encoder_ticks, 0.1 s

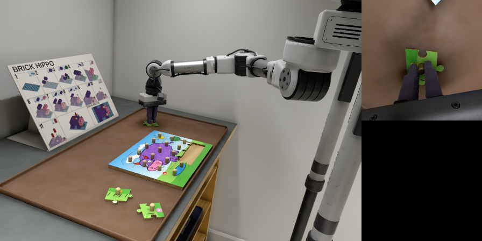R joints 62 87 -100 79 -91 80 -132, 789 -223 28, 0 -1 -100, 50 87 0, 11. Torso joints 622. Base. Camera 273 839 482, 32 -88 -35, -92 -37 10
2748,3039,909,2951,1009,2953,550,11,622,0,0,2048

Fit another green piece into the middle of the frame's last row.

2751,3052,917,2958,1018,2963,552,0,622,0,0,2048
